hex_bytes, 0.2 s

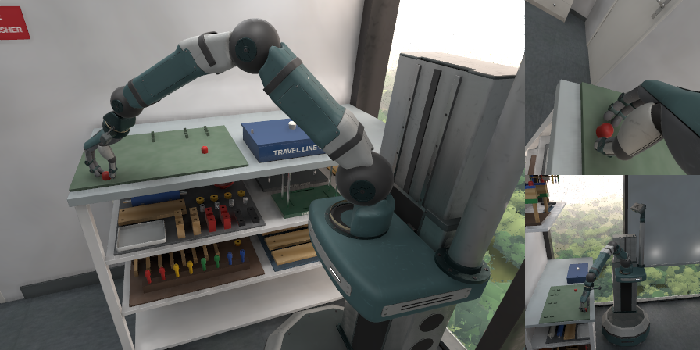R -436 430 780, 0 100 0, -95 0 32, 30, tips 15 24 125, 23 69 126, 6 70 125. Base. Camera 460, 0 49 87, 100 -1 0

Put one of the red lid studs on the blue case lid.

800800800800800800D127FE85D7FF8007B17FF8007C3807800800800
